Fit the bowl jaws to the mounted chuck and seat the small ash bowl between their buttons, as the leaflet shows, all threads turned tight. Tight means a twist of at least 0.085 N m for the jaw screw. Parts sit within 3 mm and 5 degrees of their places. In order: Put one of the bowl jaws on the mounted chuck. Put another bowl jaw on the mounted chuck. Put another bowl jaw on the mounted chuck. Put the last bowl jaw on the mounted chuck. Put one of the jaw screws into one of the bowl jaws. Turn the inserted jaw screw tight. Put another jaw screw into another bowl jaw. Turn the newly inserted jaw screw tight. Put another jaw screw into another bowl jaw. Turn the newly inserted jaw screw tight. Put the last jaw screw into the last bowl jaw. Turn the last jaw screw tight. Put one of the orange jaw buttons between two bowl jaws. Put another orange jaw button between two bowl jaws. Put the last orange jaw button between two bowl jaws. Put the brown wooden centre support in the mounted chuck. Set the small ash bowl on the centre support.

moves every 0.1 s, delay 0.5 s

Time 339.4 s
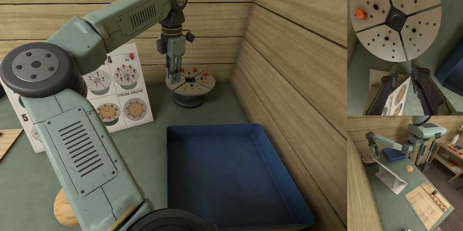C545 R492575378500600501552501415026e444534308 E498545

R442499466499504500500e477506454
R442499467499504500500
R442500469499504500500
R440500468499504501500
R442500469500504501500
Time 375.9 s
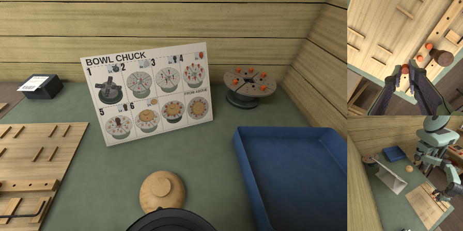C545 R359586302498600500556501417016e411549231 E498545

R561495523
R561494523
R562495523
R562495523e500492528
R562496523e497500533
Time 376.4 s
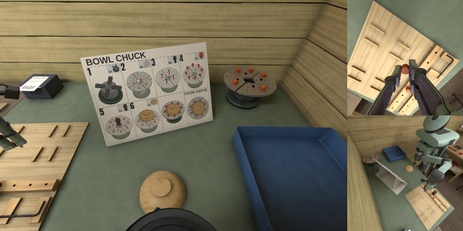C545 R395581316498600500556501417016e413543230 E498545

R562496524
R562497524e501501544
R562497523e503502548
R561497523500501499500
R561497523
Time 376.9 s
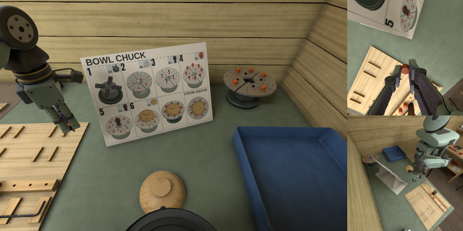C545 R425579327498600500556501417016e413539239 E498545

R562497523500500499500e519490548
R560498522e519500551
R561498523e524498551
R561498523e530495549
R560498522e532503551
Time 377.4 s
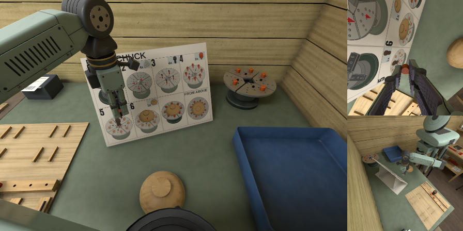C545 R458578339499600500556501417016e415538263 E498545

R561499523e536504549
R561500523e542498543
R562499523
R561500523
R561500524e551509538
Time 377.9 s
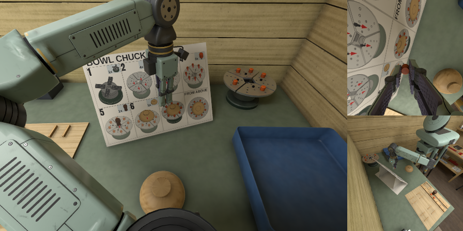C545 R491576351499600499556500417016e428534290 E498545

R560501524e553514535
R560502523e557509528
R558503522
R556503522
R548504519
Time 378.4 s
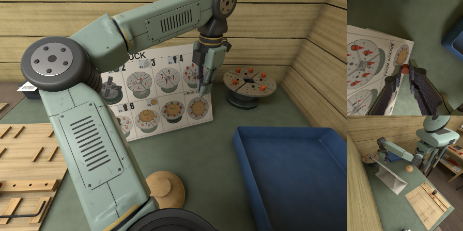C545 R525576364499600499556500417016e452533314 E498545

R539505516
R526506511
R515506508
R506504505
R503502503
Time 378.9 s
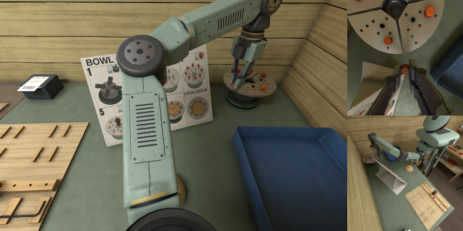C545 R557577375499600499556499417016e484538328 E498545

hold
hold
hold
hold
hold
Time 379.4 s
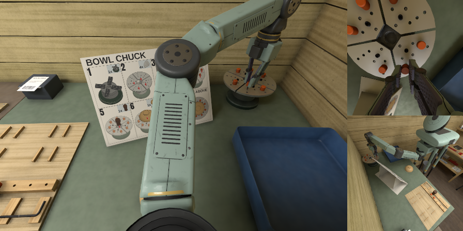C545 R570579381500600500556500417016e499540330 E498545

R499499499
hold
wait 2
R501501500
R501501499
R501502499
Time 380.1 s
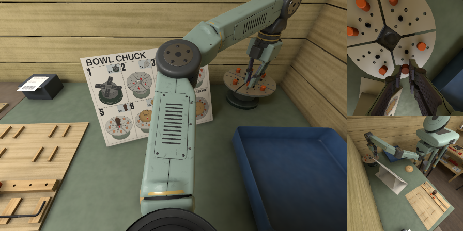C545 R570579381500600500556500417016e499540330 E498545

R501504499
R500506500
R500506500
R500506500
R500506500
R500506500
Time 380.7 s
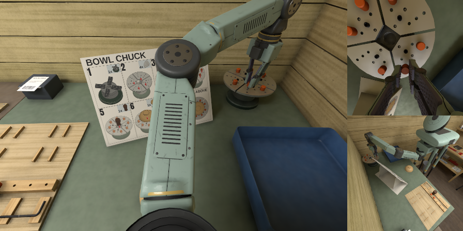C545 R570580380500600500555500417016e499541330 E498545

R500506500
R500504500
R500502500
hold
hold
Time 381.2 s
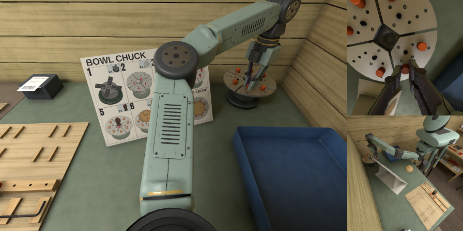C545 R570583380500600500555500417016e498542331 E498545

R500500500
hold
hold
hold
R500500500500500500510
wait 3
R500498500
R500491500
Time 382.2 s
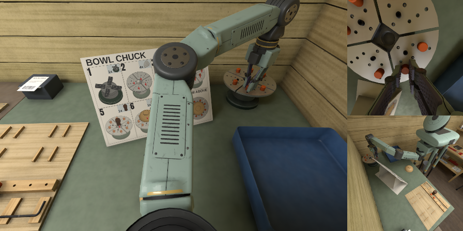C545 R570584380500600500555500417016e497542331 E498545

R498484498500499500500
R492478494500497500500
R481473487500494500505
R466472478500490500500
R453473471500487500500
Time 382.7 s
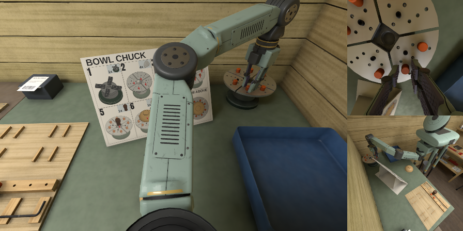C545 R570584380500600500556500417026e497542331 E498545

R447477469499485500500
R445481468499483500500
R443484468499482500500e444498479
R440486468498482500500e445503477
R438488469498482501500e447500469
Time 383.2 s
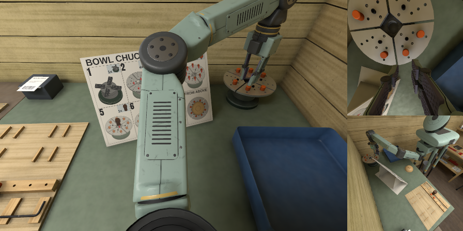C545 R562571374500600501563501422031e488535327 E498545

R439489469499482501500e450497462
R439490469499482501500
R439492470498482500500
R438493470498481500500
R439494471499481500500
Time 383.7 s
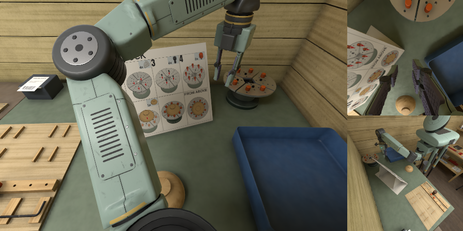C545 R532562358501600501584500445031e457530315 E498545

R438495471499481501500e467501443
R438497472499482501500e473503444
R438497473499482501500
R436498473499481500500
R436499473499480500500
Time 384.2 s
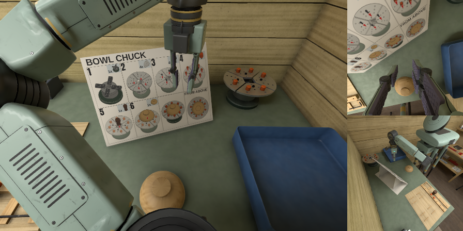C545 R500556341501600501597500476031e432530292 E498545

R436501474499480500500e490508447
R437502476499481501500e497502447
R436503475499481501500e501501449
R436505475500481501500e503503455
R437506477500481501500e504504462
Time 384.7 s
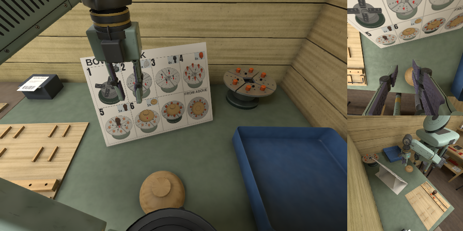C545 R466554326500600501599500511031e417534262 E498545

R436508478500481501500e504505469
R435510478499481500500e503506475
R435513478499481500500e504503479
R437516480500481501500e503504484
R438519482500481502500e503501489
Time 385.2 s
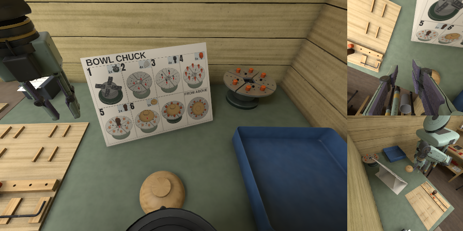C545 R432556312500600500589500545031e415538234 E498545

R437524483500481501500e502501492
R440529484500482501500e500503496
R445537486500484501500
R454544490500487502500
R466548495500490502500
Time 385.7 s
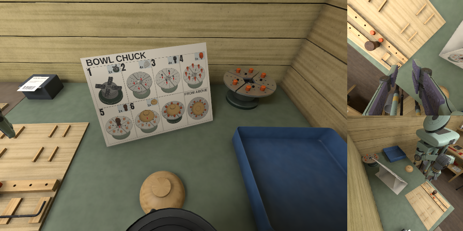C545 R398562301501600500568499574031e416540221 E498545

R480548498500494501500
R492540501500498501500
R497531501
R500519501
R500509500
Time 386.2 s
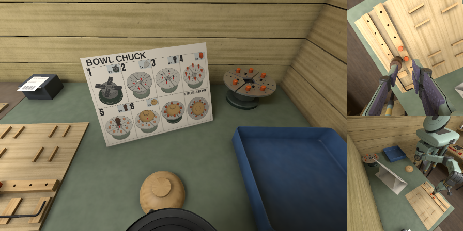C545 R368579292501600500542500591031e415545220 E498545

hold
hold
R500504501501499500500
R500509502501499500494
R499511501
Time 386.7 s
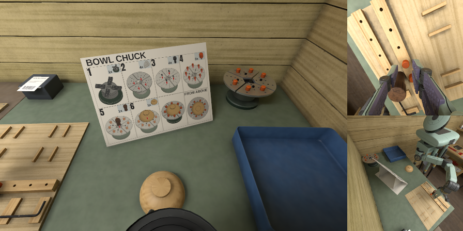C545 R363598292500600499537500593031e413554218 E498545

R500509500
R500506500
R500503500500500500483
hold
hold
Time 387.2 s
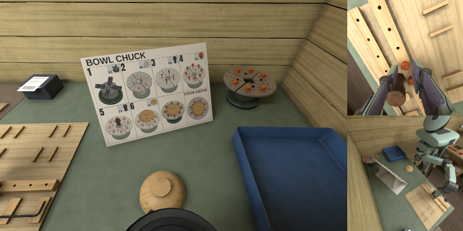C545 R363601292500600501536500593031e412555218 E498545

hold
hold
hold
R500498500
R500488500
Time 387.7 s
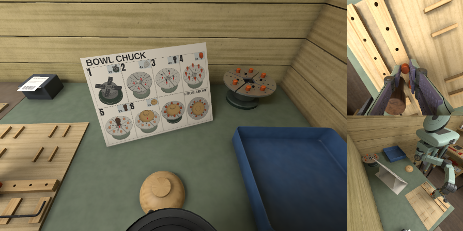C545 R363604292500600500536500593016e412557218 E498545

R500477500
R500467500
R502461501
R509453503500502500500
R518449506500504500500
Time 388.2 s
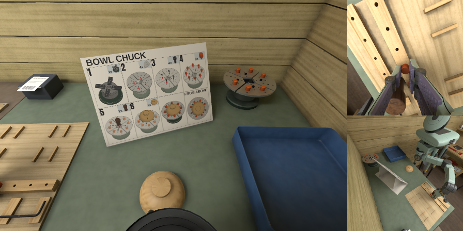C545 R363603292500600500536500593015e412557218 E498545

R530452511499507500500
R541462515499509500500e504486505
R549471519500510500500e502492504
R553479520500511499500e500497505
R555485520500512499500e499499506
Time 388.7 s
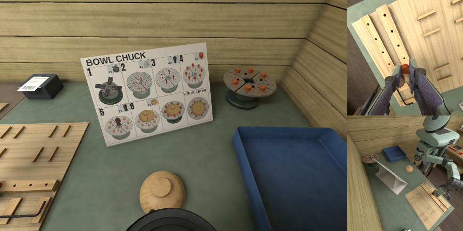C545 R364585293500600501537499593015e414548220 E498545

R557491521500512499500
R558496521499512499500
R557499521500512499500e495502516
R559502522500513499500e494503520
R557505521500513498500e496499522
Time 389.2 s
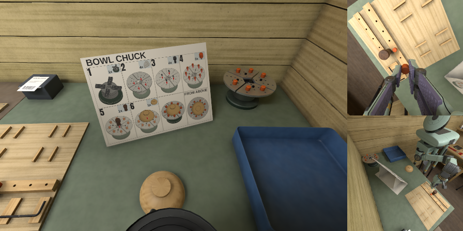C545 R389565302499600501554500584015e416540223 E498545

R557507521500512498500e498496523
R557509521500512499500e498496526
R555512521500512499500e496502532
R552514520500511499500e496504535
R544515517500509499500e498503530
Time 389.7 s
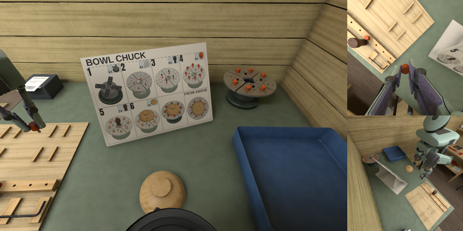C545 R417563312498600500570501571015e415539229 E498545

R536515513501507499500
R523513508501505499500
R514512505500503499500
R506507503
hold
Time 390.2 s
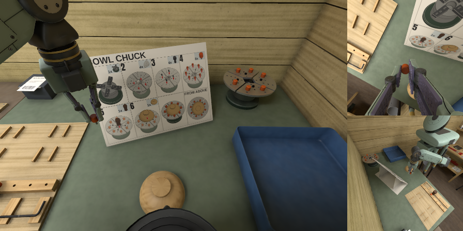C545 R446568323499600500584501554015e414537245 E498545

hold
hold
Re498505502
Re495513507
hold
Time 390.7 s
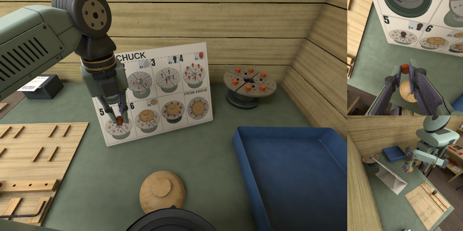C545 R458574327500600500588500547015e414538253 E498545

Re498505504
hold
hold
R500501500
B500498501
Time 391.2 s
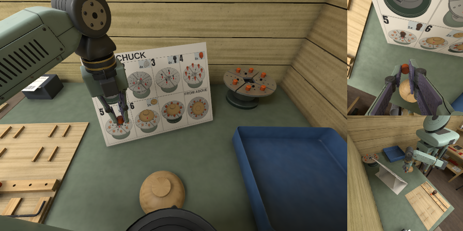C545 R458574327500600500588500547015e413541254 E498545

B499492503
B498485506
B497478509
B497473512
B496468514
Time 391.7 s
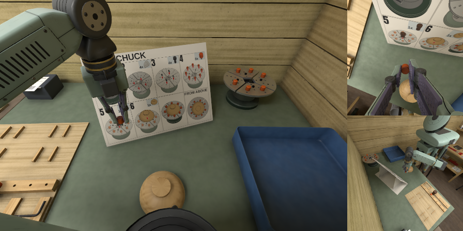C545 R458574327500600500588500547015e412542255 E498545

B496464515
B496462516
B495460517
B495459518
B495461517
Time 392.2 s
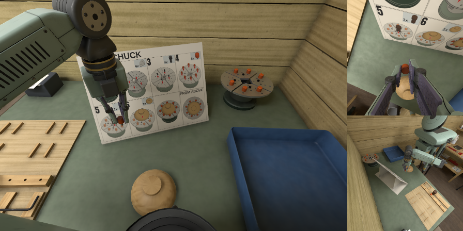C545 R458575327500600500588500547015e411542256 E498545

B496464515
B496467514
B497471512
B497477510
B498484507
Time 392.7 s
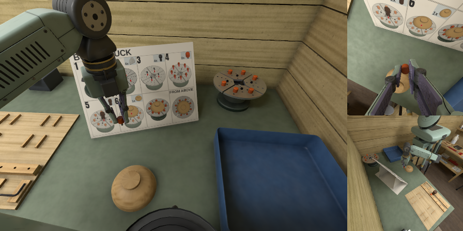C545 R458574327500600500588500547015e410542256 E498545

B499491504
hold
hold
hold
hold
